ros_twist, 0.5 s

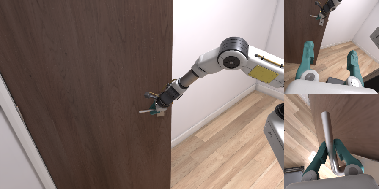R 600 -376 1017, 56 -25 -79, 20 -88 43, 7. L 418 162 1139, 9 -99 -12, -99 -10 6, 72. Camera 505 485 1698, 13 -82 -56, -99 -12 -7

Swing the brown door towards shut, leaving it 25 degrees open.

right_twist: {linear: {x: 0.033, y: -0.154, z: 0.000}, angular: {x: -0.02, y: 0.00, z: 0.23}}
right_gripper: {position: 0.000}
left_twist: {linear: {x: 0.001, y: -0.002, z: 0.000}, angular: {x: 0.00, y: 0.00, z: 0.00}}
left_gripper: {position: 0.072}
